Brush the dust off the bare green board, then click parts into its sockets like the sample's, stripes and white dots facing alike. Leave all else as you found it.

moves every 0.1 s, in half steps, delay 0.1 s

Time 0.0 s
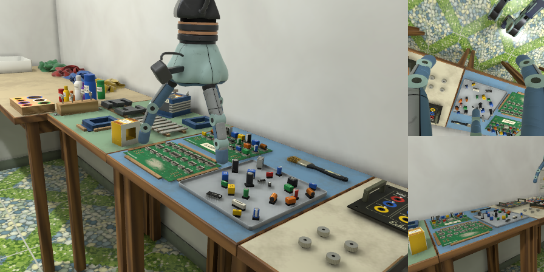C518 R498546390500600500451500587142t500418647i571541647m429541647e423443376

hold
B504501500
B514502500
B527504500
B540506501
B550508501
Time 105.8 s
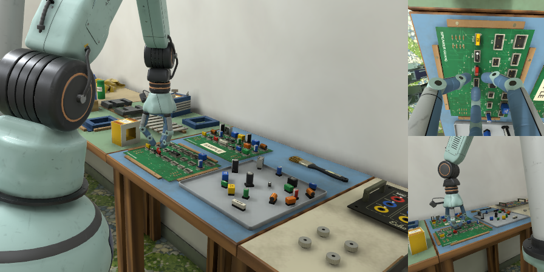C518 R471589506499600500599500515021t500482647i516510647m483509647e463459453

hold
hold
R500502498504492497500t500503499i496498498m504498498
R500502498509484496500t500511495i486492493m514492492
R500500498513480496500t500504498i495497498m506496497
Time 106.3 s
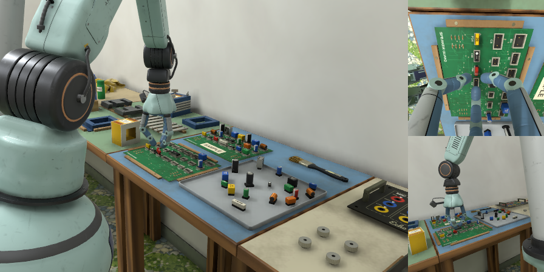C518 R471589506501600504598498521012t500486645i512507644m488507645e463458452

R502500498513476496500t500510495i487492493m514492492
R502500498516474497500t500499501i501501501m499501501
R502500498516474497500t500506498i492496496m507496497
R500500498516474497500t500493504i507505505m492505505
R500500498516474499500t500494503i507504504
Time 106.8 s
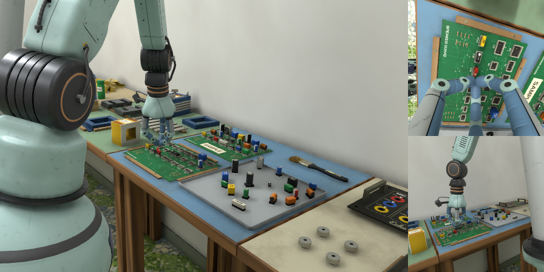C518 R471589506501598518590491542001t500490644i507504643m493503643e463456447

R500502498516474501500
R502502498516474501500
R502500498514476501500
R502500498512480500500
R502502498513480502500
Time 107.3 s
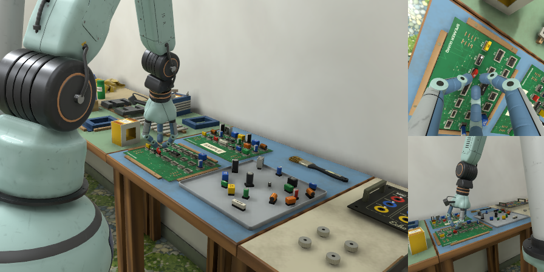C518 R471589506495595532579484559015t500484646i514508646m486508647e465455445

R502502498513478502500
R502500500513478504500
R502500500515476503500
R502502500517474505500
R502502500515474505500
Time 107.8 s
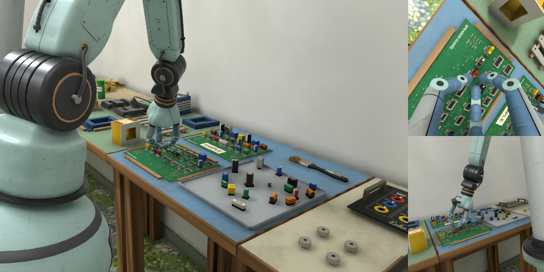C518 R472590505484590542565478572015t500484646i514508646m486508647e470456444

R502500500515474505500
R502500498516472507500
R504502497516472509500
R504502499512478508500
R502502500509482506500
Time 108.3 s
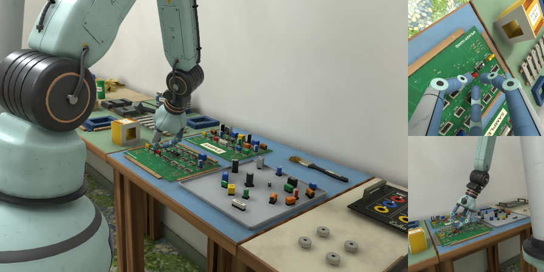C518 R472590505468582547548471583015t500484646i514508646m486508647e477459444

R500500500507488503500
R500500500502496502500
R500500500
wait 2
R497506505
R494514511498500498500
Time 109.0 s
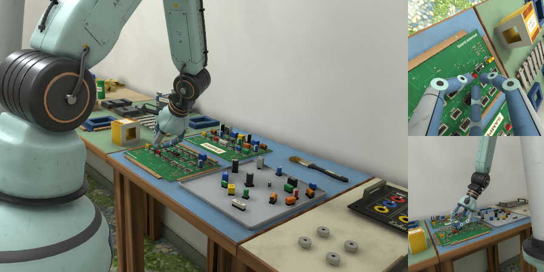C518 R472590505464580548544470584015t500484646i514508646m486508647e478461445

R492520514
R492518512
R493512507
hold
hold
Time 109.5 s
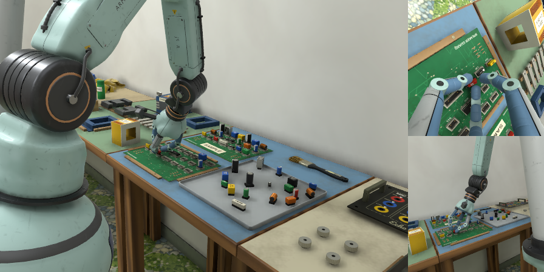C518 R470594508465581547544470585015t500484646i514508646m486508647e478464449

Rt500503500i497499500m503498500
Rt500505500i496498500m504498500
R500502500i496498500m505498500
Rt500505500i496498500m505497500
Rt500505500i496498500m501500500
Rt500499500i496497500
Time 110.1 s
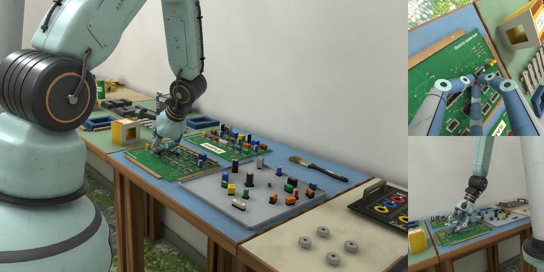C518 R470594508465581547544470585006t500489647i509505647m490506648e478464449

Ri496497500
Rt500503499i498499499m503497498
Rt500507498i496498497m507495497
Rt500506498m506496497
hold
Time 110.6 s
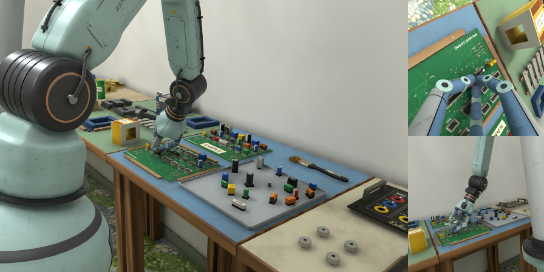C518 R470594508465581547544470585003t500491647i507504646m491506647e478464449

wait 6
Rm506496497
Rt500505498
hold
hold
R500498502496498499500
R500498502493496497500
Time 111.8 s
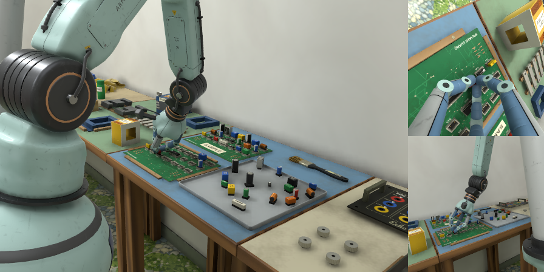C518 R470594508465581547544471585003t500491647i507504646m491507647e478463449

R500498502489498494500i496497497m507495496
R500498502486500488500
R498498502483500487500
R498498500483500487500
R500500500484500489500
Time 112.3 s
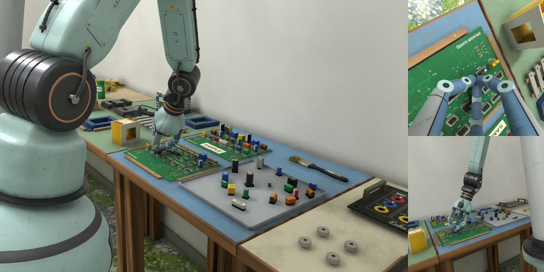C518 R470594508471589536541478589002t500491647i507504646m492507647e473461449

R500500502486500488500
Rt500506497i496498498
R500500500497500496500
hold
hold
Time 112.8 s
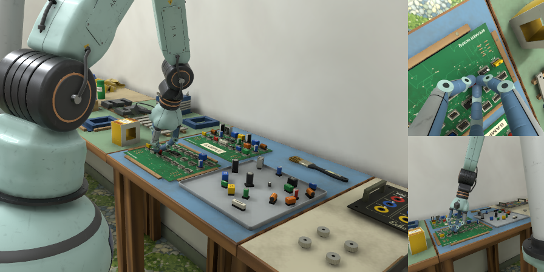C518 R470594508478593528539482590002t500491647i507504646m492507647e471460450

R498500500493500497500
R498500502486500492500
R499502504484500489500
R498502502483500487500
R497502505483500487500
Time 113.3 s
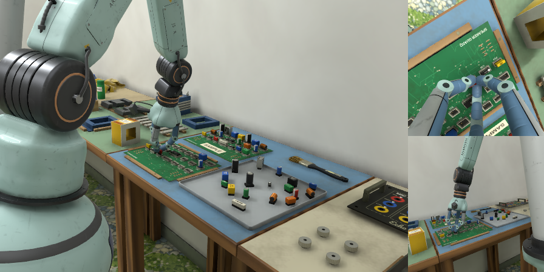C518 R470594508483597519538488592002t500491647i507504646m492507647e468461452

R497502505483500485500
R497504505483500487500
R499504504486500490500
R501502504493500493500
R500500500
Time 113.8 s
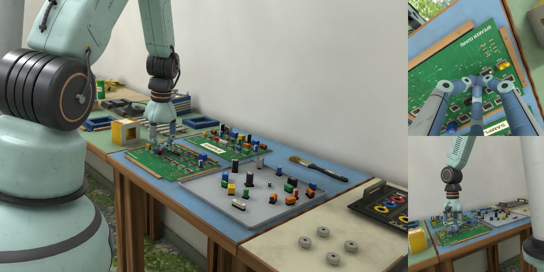C518 R470595509495600505537497593002t500491647i507504646m492507647e465462456

hold
hold
Rt500504498i497499499m505496497
Rt500501499i499500499m502499499
Rt500499500i501501500m499501500
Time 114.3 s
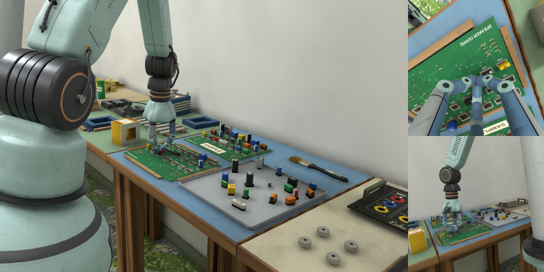C518 R470595509495600505537497593002t500491647i507504646m492507647e465462456

Rt500497500i503502500m497502500
Rt500495500i504502500m496502500
Rt500496500
Ri503501500m498500500
Rm499499500
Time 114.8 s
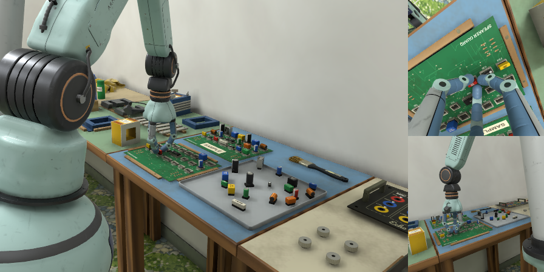C518 R470595509495600505537497593012t500486647i511506646m488509647e465462456

R500498500i502501501
Rm500499500
R500496500
R500492500
R500488500m500499500
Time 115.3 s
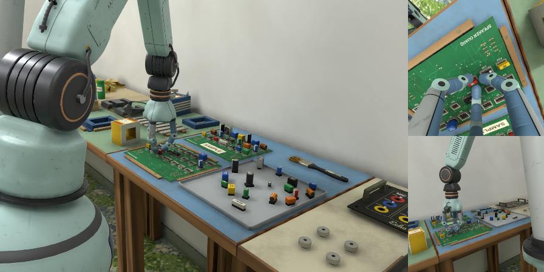C518 R470594509495600505537497593013t500486647i512507647m487508647e464462455

R500484500
R500482500500502500500t500506500i495497500m505497500
R500488498498514498500
R499494496496530499500t500506500i495497500m505497500
R501496496493548497500t500506499i495497499m505497499
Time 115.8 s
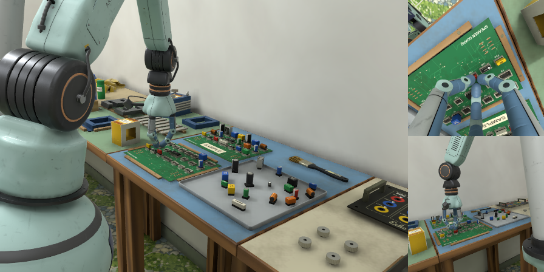C518 R470591508497600504547498588003t500491647i508505647m492505647e463460453

R503498493493560495500t500502499i498499499m502499499
R501500494493552497500t500511494i486492491m514491491
R501500496496540499500t500506497i492495495m508495495
R502500498498522498500t500504499i495497498m505497498
Rm504497498
